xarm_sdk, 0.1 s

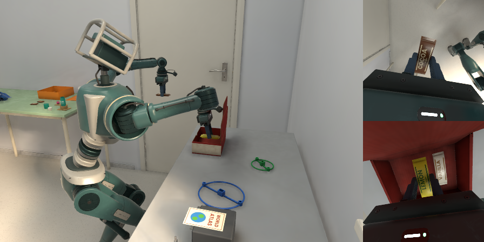R 508 -137 64, 16 -17 -97, -71 -70 1, 32. L 501 388 171, 1 0 -100, -69 -72 0, 32. Base. Camera -269 -1187 611, 47 81 -34, 86 -50 -1
right.set_servo_cartesian([507.9, -137.4, 63.9, 179.6, -13.8, -45.1])
right.set_gripper_position(243)
left.set_servo_cartesian([500.9, 388.2, 171.1, -179.8, -0.4, -43.8])
left.set_gripper_position(244)
base.move(0.0, 0.0, 0.0)

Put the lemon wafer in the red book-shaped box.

right.set_servo_cartesian([508.7, -137.7, 26.0, 179.8, -14.0, -45.2])
right.set_gripper_position(228)
left.set_servo_cartesian([500.6, 388.3, 171.5, -179.8, -0.4, -43.8])
left.set_gripper_position(229)
base.move(0.1, -0.1, 0.0)
